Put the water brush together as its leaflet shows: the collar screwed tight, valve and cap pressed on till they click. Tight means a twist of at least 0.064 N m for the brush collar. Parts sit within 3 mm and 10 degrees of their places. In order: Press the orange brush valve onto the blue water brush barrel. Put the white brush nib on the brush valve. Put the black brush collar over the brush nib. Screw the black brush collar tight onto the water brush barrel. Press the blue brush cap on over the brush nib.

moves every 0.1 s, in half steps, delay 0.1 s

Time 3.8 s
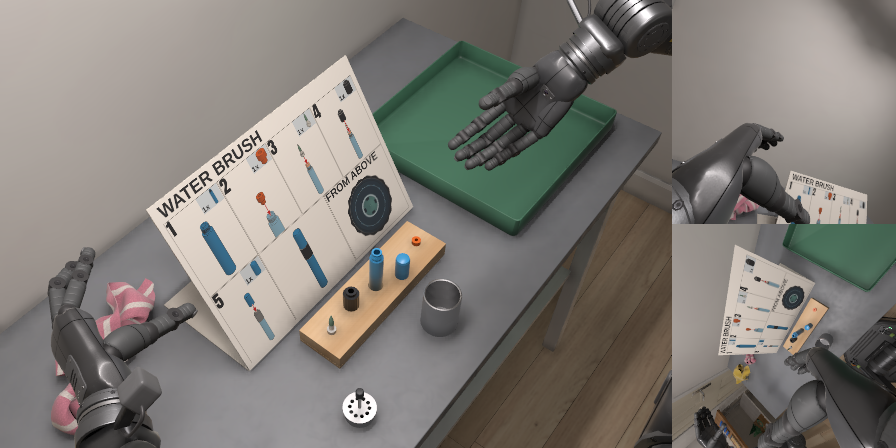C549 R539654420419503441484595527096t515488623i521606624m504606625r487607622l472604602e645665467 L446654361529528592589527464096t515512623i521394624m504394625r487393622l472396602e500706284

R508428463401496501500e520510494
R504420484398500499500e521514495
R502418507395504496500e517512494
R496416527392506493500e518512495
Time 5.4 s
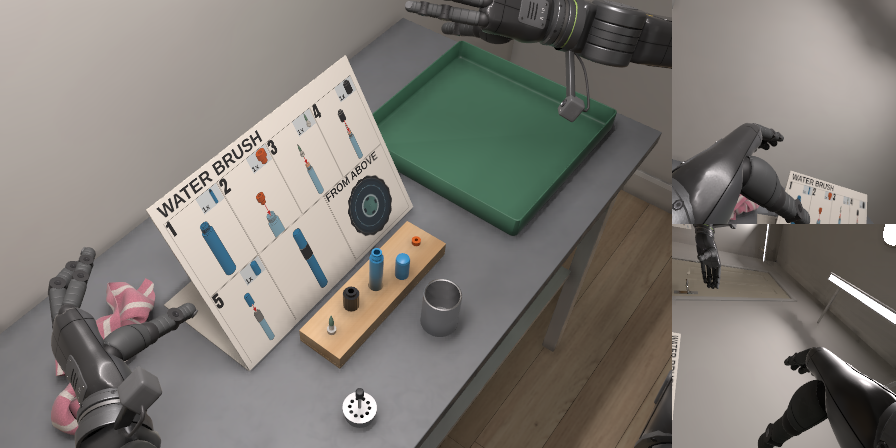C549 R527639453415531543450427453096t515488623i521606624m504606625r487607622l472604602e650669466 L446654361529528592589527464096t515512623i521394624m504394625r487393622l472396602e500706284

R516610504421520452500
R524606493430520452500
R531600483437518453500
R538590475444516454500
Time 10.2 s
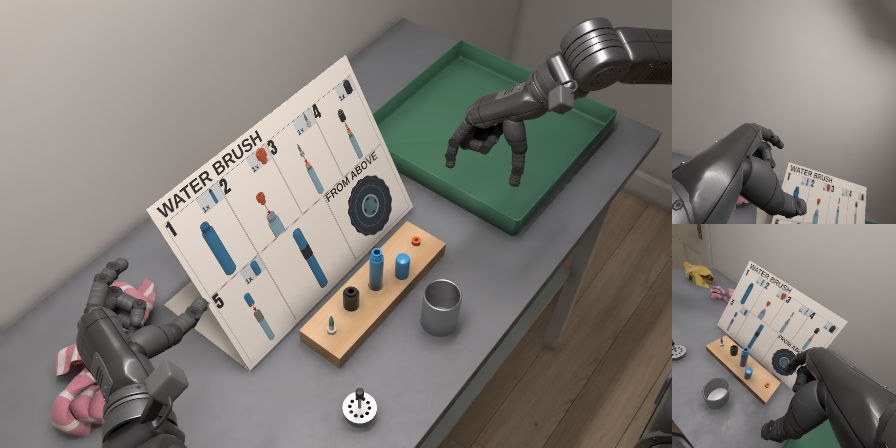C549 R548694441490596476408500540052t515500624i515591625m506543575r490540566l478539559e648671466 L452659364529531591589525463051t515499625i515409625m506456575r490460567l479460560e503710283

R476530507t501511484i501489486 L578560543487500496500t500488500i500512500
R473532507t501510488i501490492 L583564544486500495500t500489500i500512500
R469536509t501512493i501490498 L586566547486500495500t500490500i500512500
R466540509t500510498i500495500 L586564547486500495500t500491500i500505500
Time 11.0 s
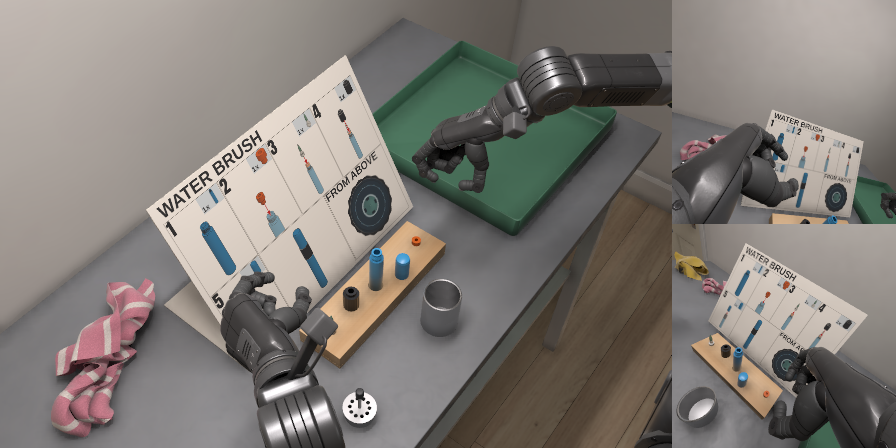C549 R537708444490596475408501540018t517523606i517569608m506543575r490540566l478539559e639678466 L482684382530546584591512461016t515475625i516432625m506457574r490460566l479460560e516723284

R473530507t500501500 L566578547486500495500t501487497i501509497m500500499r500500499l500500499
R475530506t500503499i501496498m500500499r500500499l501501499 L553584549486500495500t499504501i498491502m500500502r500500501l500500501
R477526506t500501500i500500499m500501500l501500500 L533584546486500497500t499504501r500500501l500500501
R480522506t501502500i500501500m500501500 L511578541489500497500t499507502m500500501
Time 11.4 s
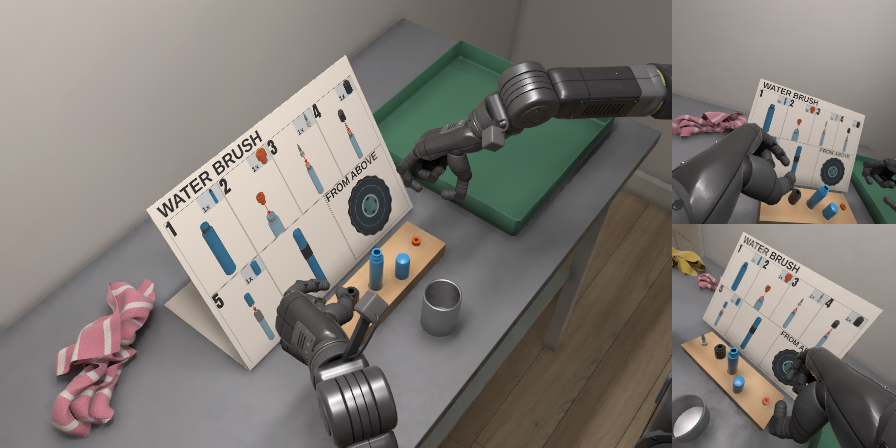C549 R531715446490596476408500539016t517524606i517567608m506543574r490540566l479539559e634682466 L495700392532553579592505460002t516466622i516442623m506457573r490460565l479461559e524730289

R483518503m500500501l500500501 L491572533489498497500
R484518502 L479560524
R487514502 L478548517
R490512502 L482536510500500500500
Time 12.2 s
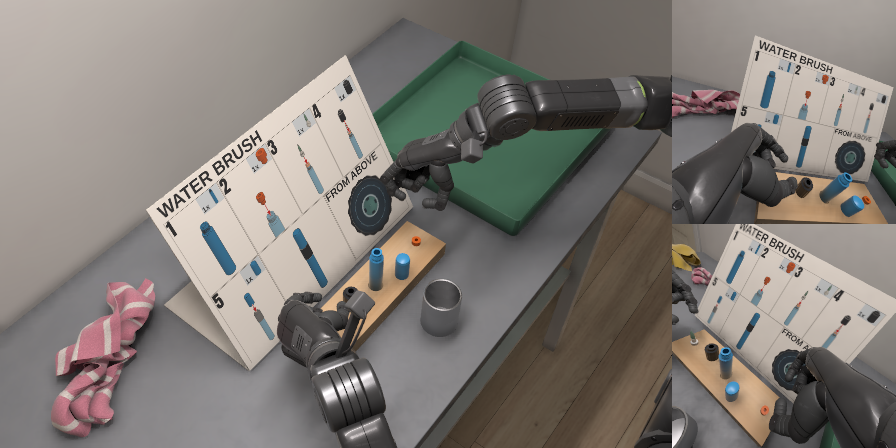C549 R526721448490597476408500540015t518526606i517568607m506544574r490540566l479539560e630686465 L492721401532558575592500460013t515473624i515434625m506456574r490460566l479461560e529732292

hold
hold
hold
L501494496
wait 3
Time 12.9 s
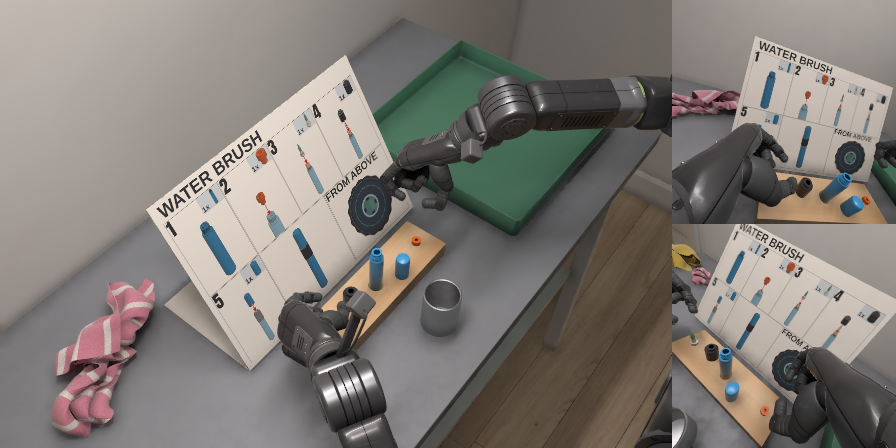C549 R526721448490597476408500540015t518526606i517568607m506544574r490540566l479539560e630686465 L493720401532558575592500461013t515473624i515434625m506456574r490460566l479461560e529732292

R501512496
R504530493
R507548490
R508556489500502500500
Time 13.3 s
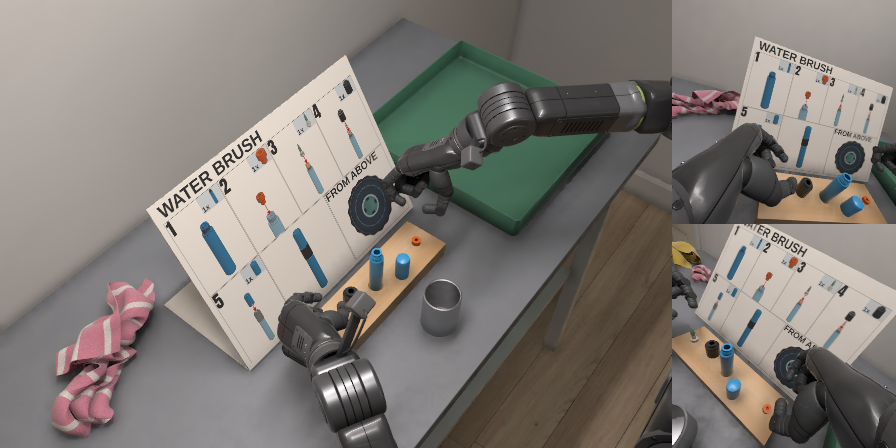C549 R526725447490597476408500540015t518526606i517568607m506544574r490540566l479539560e631687464 L493720401532558575592500461013t515473624i515434625m506456574r490460566l479461560e529732292

R507562490
R506560491e507518493
R506554494e504514496
R503544497
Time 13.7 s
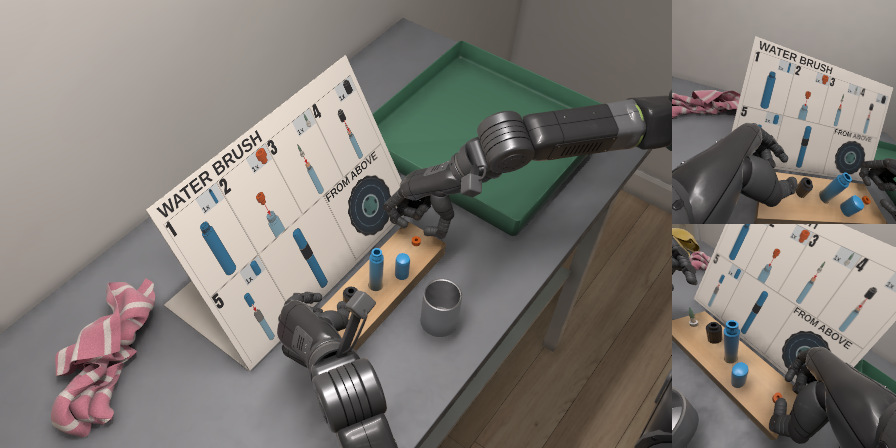C549 R527737446490597476408500540015t518526606i517568607m506544574r490540566l479539560e632691463 L493720401532558575592500461013t515473624i515434625m506456574r490460566l479461560e529732292

R503534497
R500520497
R500510497
hold
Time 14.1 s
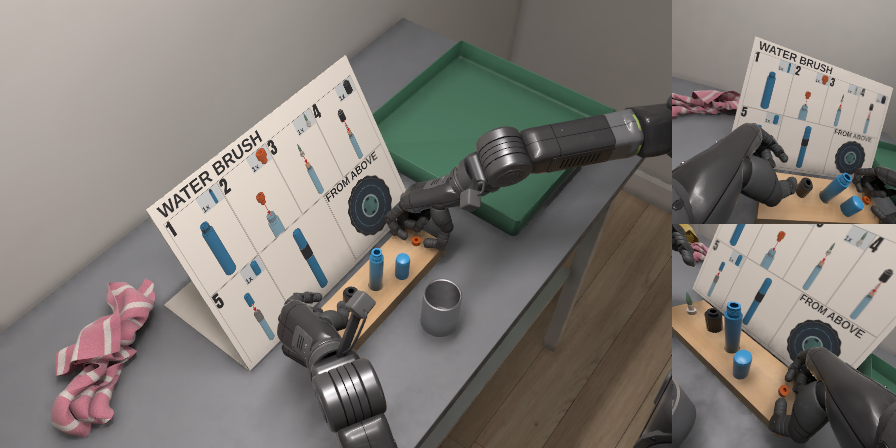C549 R528744446489596476408500540015t518526606i517568607m506544574r490540566l479539560e633693462 L493720401532558575592500461013t515473624i515434625m506456574r490460566l479461560e528733292

R501502499
Rt499499501
hold
Rt500505500i500495500
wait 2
Ri501495500
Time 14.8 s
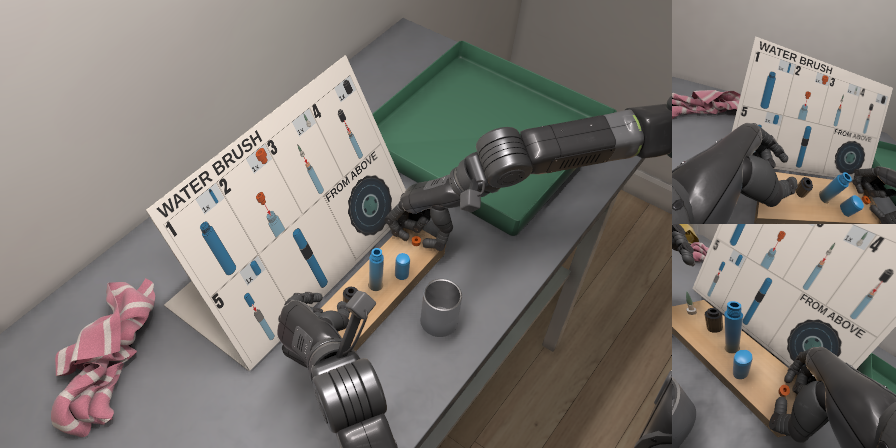C549 R528744446489596476408500540010t518529606i518565608m506543574r490540566l479539560e633693462 L493720401532558575592500461013t515473624i515434625m506456574r490460566l479461560e529733292

hold
Rt500501501i501495501
Rt499502501i500495501
Rt499503500i500495500
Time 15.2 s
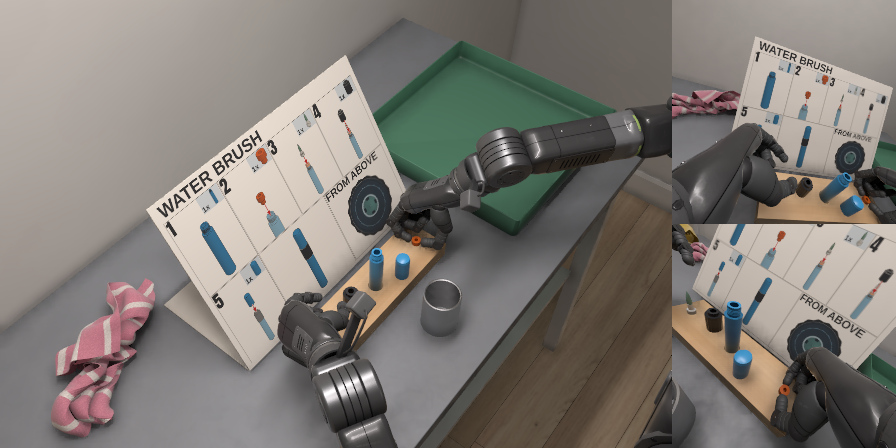C549 R528744446489597476408500540006t518531606i519560608m506543574r490540566l479539560e633693462 L493720401532558575592500461013t515473624i515434625m506456574r490460566l479461560e529733292

Rt500500499i500499499
Rt500502498i500497497m500500499r500500499l500500498
Rt501504498i501496497m500500497r500500497
Rl501500497
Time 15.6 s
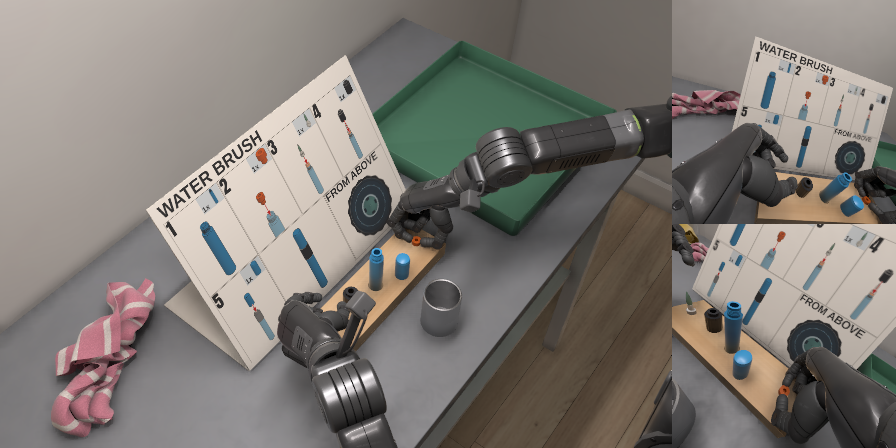C549 R527744446489597476408500540004t518532605i518558607m506543573r490540565l479539559e633694462 L493720401532558575592500461013t515473624i515434625m506456574r490460566l479461560e528733292

R501496499m500500497r500500497
R501486499m500500497r500500497l501501497
R500470497t499502499i500496499m500500497r500500497
R500452497t499500500i500497499m500500497r500500497l500500498
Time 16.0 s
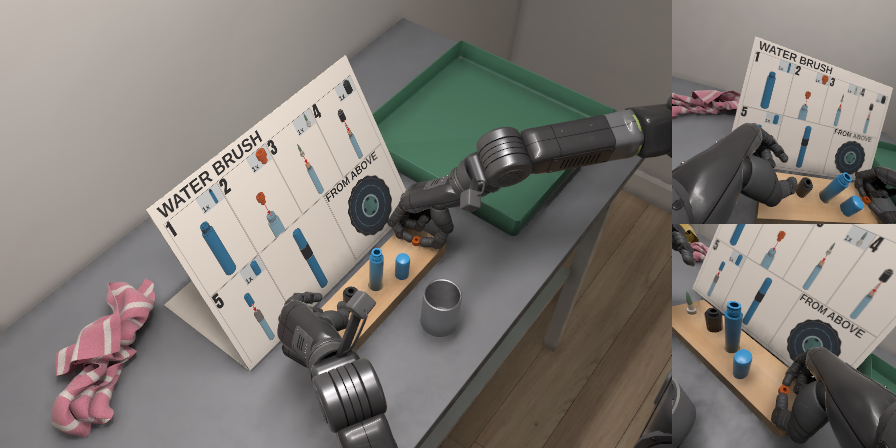C549 R528743446489597476408500540003t518533606i519559608m506544570r490540562l479539556e633693462 L493720401532558575592500461013t515473624i515434625m506456574r490460566l479461560e528733292

R499438499r500501498l500501498 L500498497
R499424499l500501499
R494418492r499501501
R486416480
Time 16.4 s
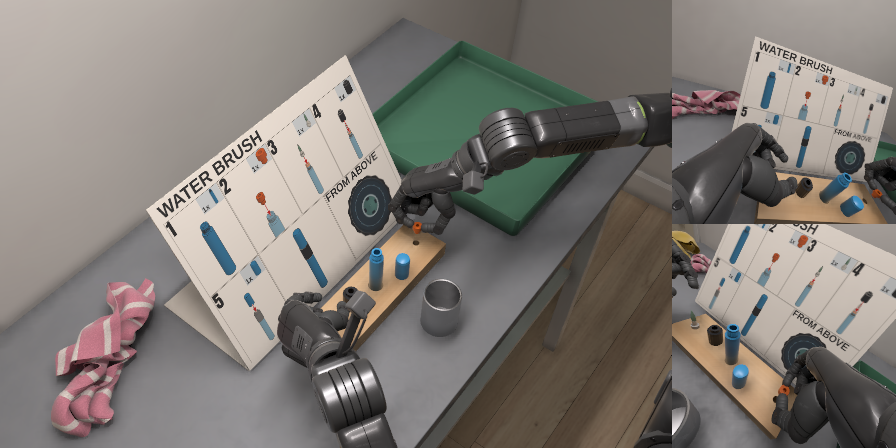C549 R527732446489597476409500540004t518533606i518559608m506544567r490541559l479541553e632690463 L493720401532558575592500461013t515473624i515434625m506456574r490460566l479461560e528733292

R473428462
R460446447m500500501l500499501
R451468439e428500494
R450484437
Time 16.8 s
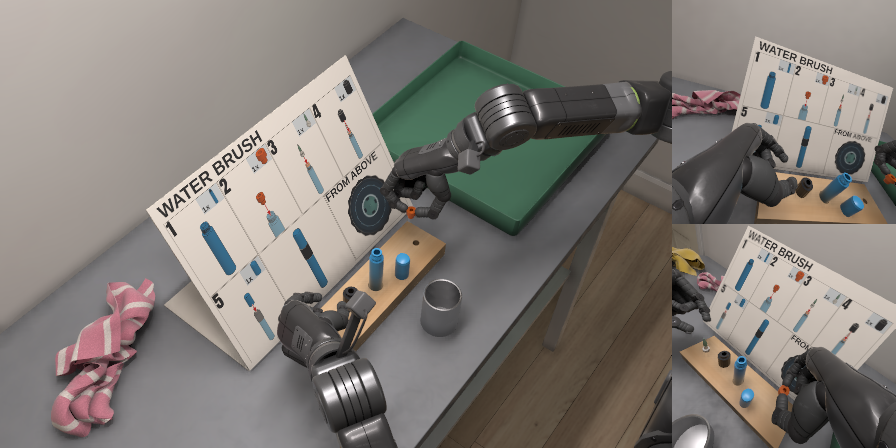C549 R523718440489596476409500540004t518533606i518559608m506544567r490541560l479541554e625687464 L493720401532558575592500461013t515473624i515434625m506456574r490460566l479461560e528733292

R455496443
R462500450
R471500461
R477498469
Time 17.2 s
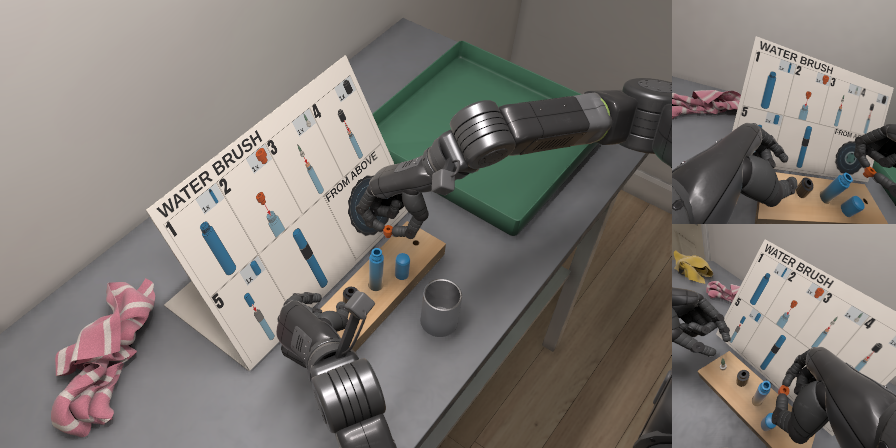C549 R514717429490597476408500540004t518533606i518559608m506543568r490541560l478540555e612689462 L492720401532558575592500461013t515473624i515434625m506456574r490460566l479461560e528733292

R487498479
R494498489
hold
hold
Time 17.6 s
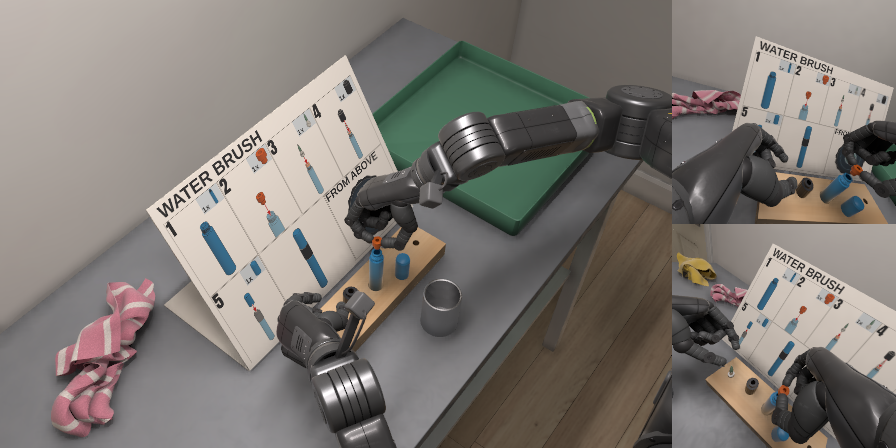C549 R510717424490597476409500540004t518533606i518559608m506543568r490541560l478540555e607690460 L492720401532558575592500461013t515473624i515434625m506456574r490460566l479461560e528733292

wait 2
R501500499
R501504499
R501506499
R501508499
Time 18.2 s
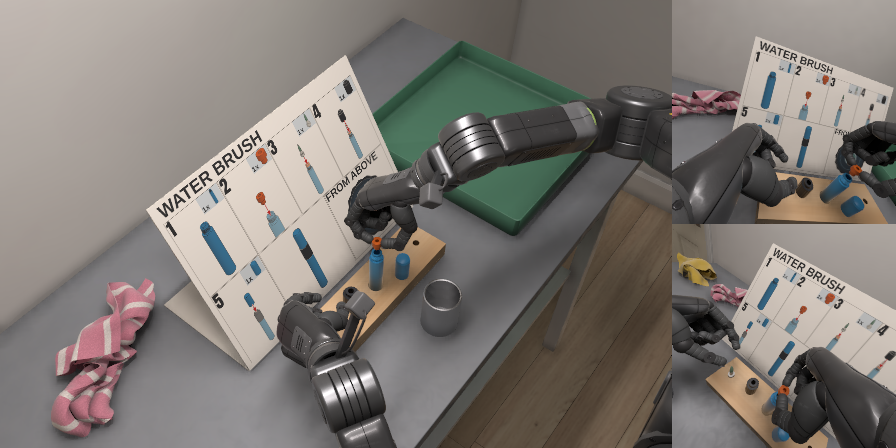C549 R510717424489597476408500540004t518533606i518559608m506543568r490541560l478540555e607690460 L492720401532558575592500461013t515473624i515434625m506456574r490460566l479461560e528733292

R501506499
R501504499
R501502499
R501502499
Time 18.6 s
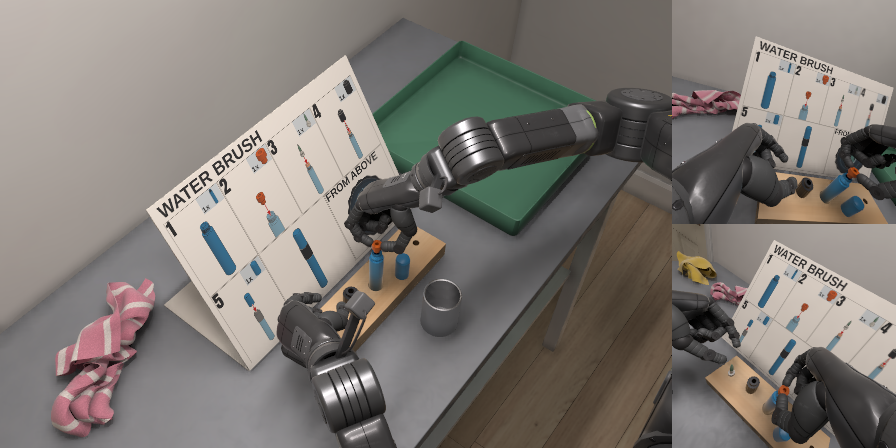C549 R510719424489597476408500540004t518533606i518559608m506543568r490541560l478540555e608691460 L492720401532558575592500461013t515473624i515434625m506456574r490460566l479461560e528733292

R501504499
R501504499
R501504499
R501502499
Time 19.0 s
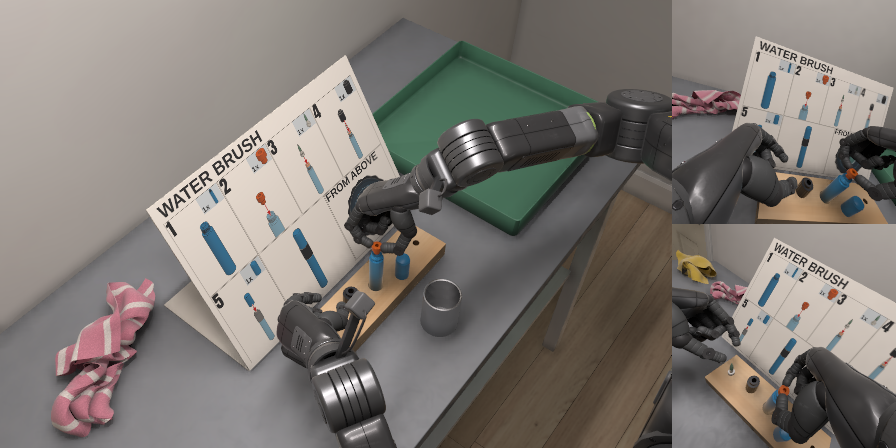C549 R510720424489597476409500540004t518533606i518559608m506543568r490541560l478540555e608691460 L492720401532558575592500461013t515473624i515434625m506456574r490460566l479461560e528733292

R501502499
hold
hold
hold
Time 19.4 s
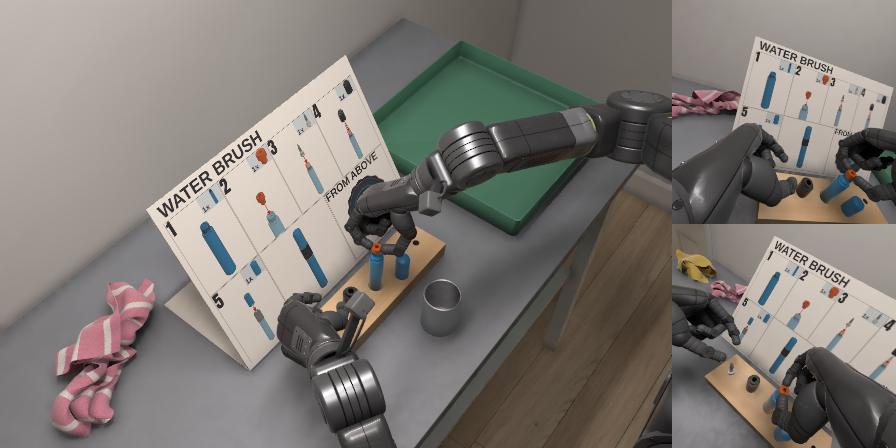C549 R510721424489597476409500540004t518533606i518559608m506543568r490541560l478540555e608691459 L492720401532558575592500461013t515473624i515434625m506456574r490460566l479461560e528733292

R501500499
R501502499
R501506499
R501506499
R501506499
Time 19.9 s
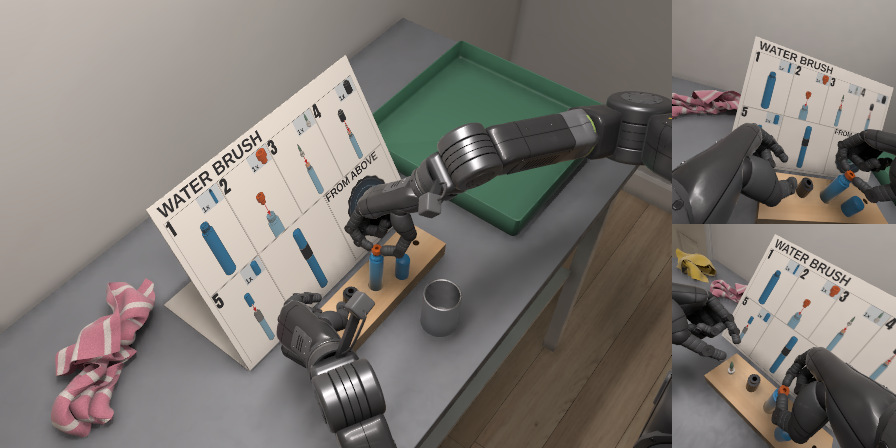C549 R510722424489597476408500540004t518533606i518559608m506543568r490541560l478540555e608692459 L492720401532558575592500461013t515473624i515434625m506456574r490460566l479461560e528733292

R501504499
R501504499
Rt500502499
R501498499501500499500i501497499m500501499r500501499l501501499
R501494499t500503498i501496499m500501498r500501498
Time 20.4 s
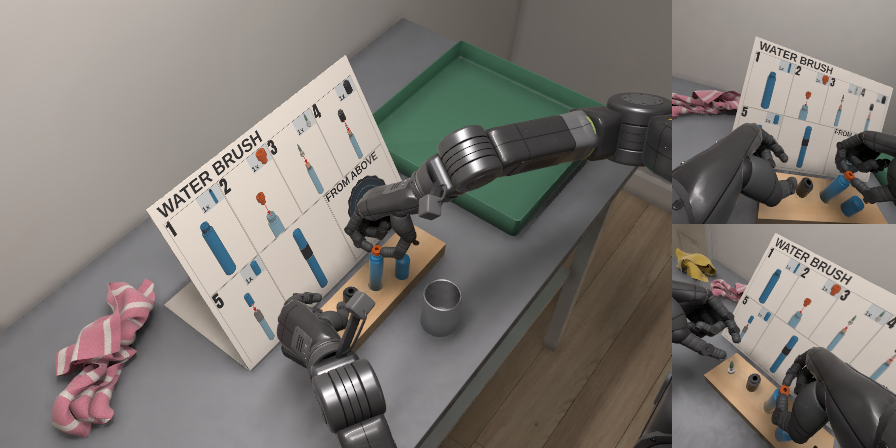C549 R510723424489596476409500540003t518533606i518559607m506544567r490541560l478540555e608692459 L492720401532558575592500461013t515473624i515434625m506456574r490460566l479461560e528733292

R501490499t500503498i501495498m500501498l500501498
R501486499t499501499i500496499m500500498r500500498
Ri500497499m500499500r500500499
Rm500499501r500500501l501499501
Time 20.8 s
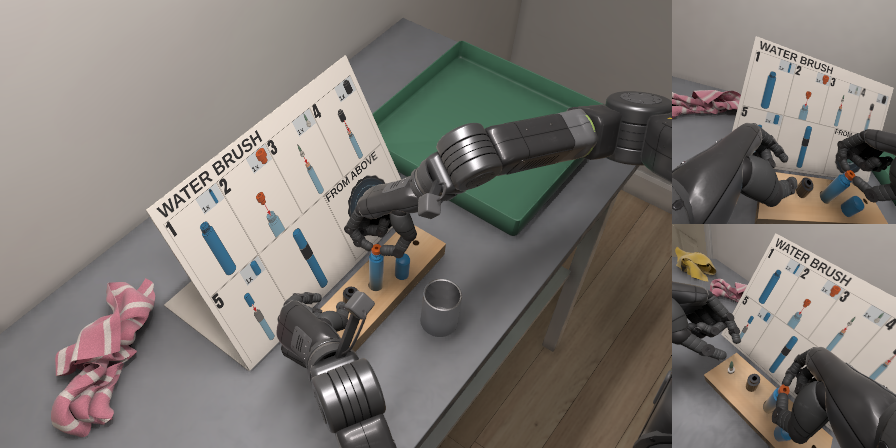C549 R510721424490597477408500540003t518533606i518559608m506545565r490542558l478541553e608692459 L492721401532558575592500461013t515473624i515434625m506456574r490460566l479461560e528733292

Rt500500499i501497498m500500502
Rr500500502
hold
hold
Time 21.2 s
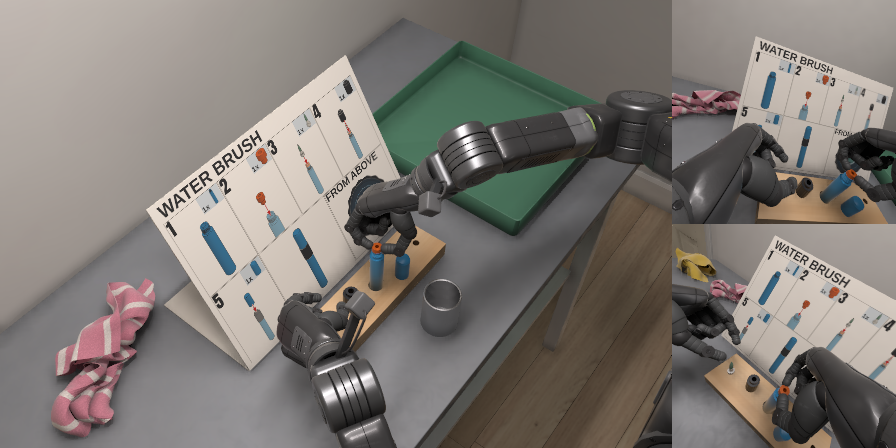C549 R510721424490597477408500540004t517532606i519559608m506544567r490542560l479540554e608691459 L492720401532558575592500461013t515473624i515434625m506456574r490460566l479461560e528733292

R501500499
R501502499
R501504499
R501504499
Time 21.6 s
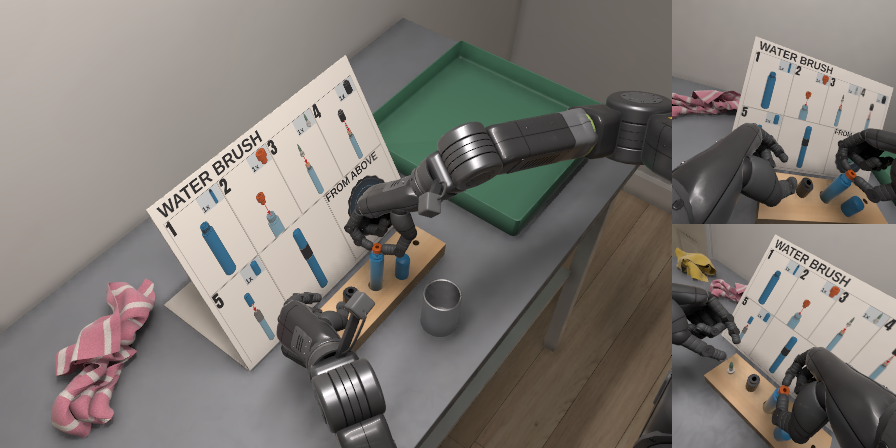C549 R510722424490597477408500540004t517532606i519559608m506544567r490542560l479540554e608692459 L492720401532558575592500461013t515473624i515434625m506456574r490460566l479461560e528733292

hold
R501500499
hold
hold
Rt501501500m500500501l500500501
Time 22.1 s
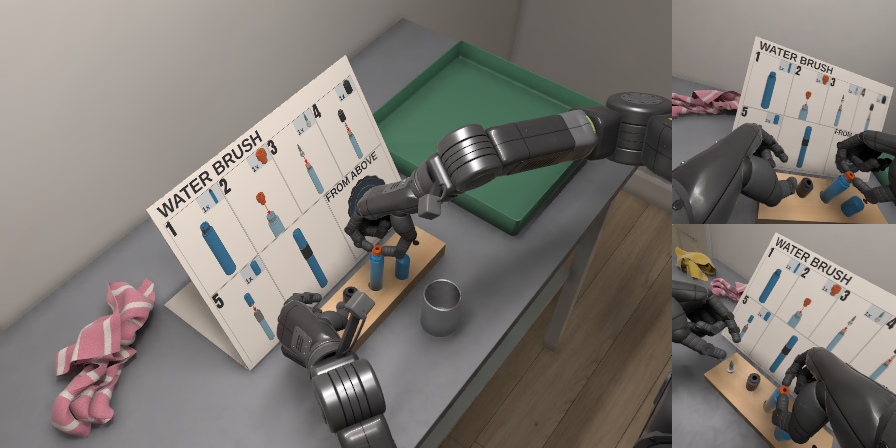C549 R510722424490597477408500540004t517532606i519559608m506544567r490542560l479540554e608692459 L492720401532558575592500461013t515473624i515434625m506456574r490460566l479461560e528733292

Rt501500502i500500502
Rt501492511i497511513m500500502r500499501
Rt497476518i496531518m500499504r500500502l501500501
Rt497462514i497538512m500499505r500498503l501499502
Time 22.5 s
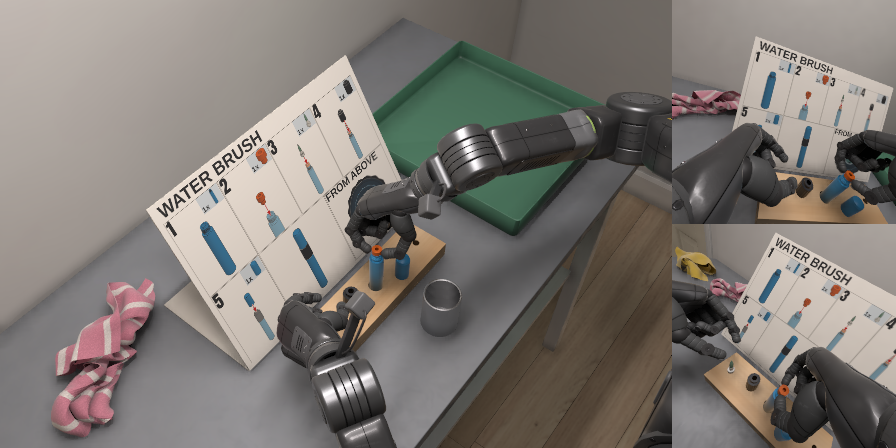C549 R510722424490597477408500540020t518523618i516573622m506544569r490541561l479540555e608692459 L492720401532558575592500461013t515473624i515434625m506456574r490460566l479461560e528733292

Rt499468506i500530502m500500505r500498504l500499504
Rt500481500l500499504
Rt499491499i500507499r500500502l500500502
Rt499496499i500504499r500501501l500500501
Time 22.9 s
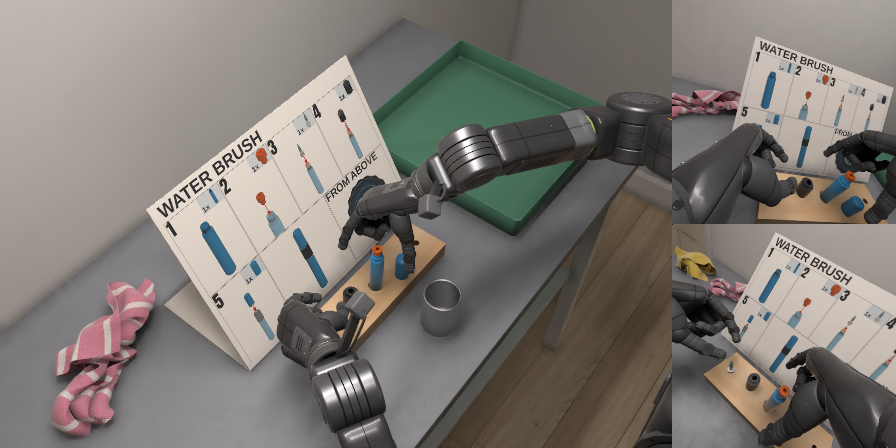C549 R510722424490597477408500540067t516491624i515602624m506544574r490539565l479539559e608692459 L492720401532558575592500461013t515473624i515434625m506456574r490460566l479461560e528733292

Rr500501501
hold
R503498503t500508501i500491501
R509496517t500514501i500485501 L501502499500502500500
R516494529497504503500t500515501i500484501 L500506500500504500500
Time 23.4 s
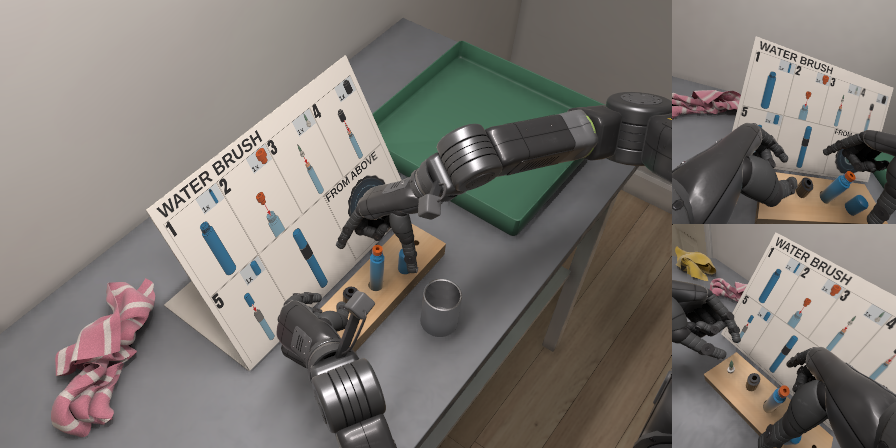C549 R510722424490597477408500540068t515490624i515603624m506544574r490540566l478539559e608692459 L492720401532558575592500461013t515473624i515434625m506456574r490460566l479461560e528733292

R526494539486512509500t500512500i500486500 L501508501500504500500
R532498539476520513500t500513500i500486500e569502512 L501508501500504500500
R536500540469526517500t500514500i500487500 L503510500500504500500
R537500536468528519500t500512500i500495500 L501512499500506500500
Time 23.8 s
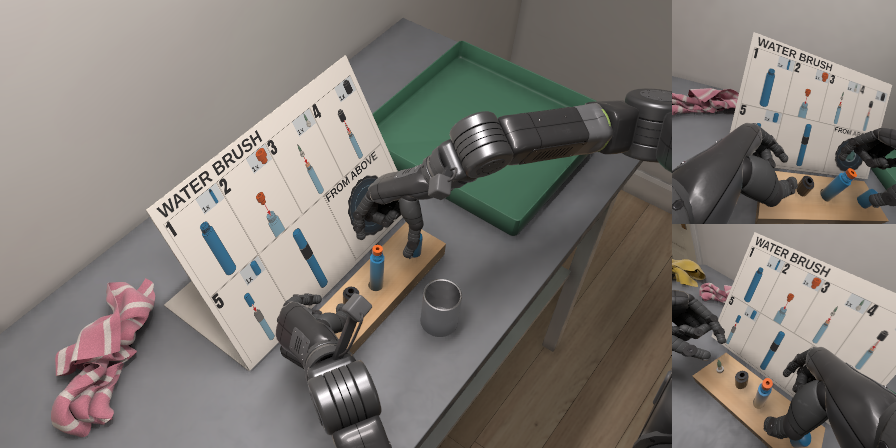C549 R514722431484594470412499547040t515508624i515582625m506544574r490540566l478539559e617692461 L492722401534558574591500458013t515473624i515434625m506456574r490460566l479461560e528732291

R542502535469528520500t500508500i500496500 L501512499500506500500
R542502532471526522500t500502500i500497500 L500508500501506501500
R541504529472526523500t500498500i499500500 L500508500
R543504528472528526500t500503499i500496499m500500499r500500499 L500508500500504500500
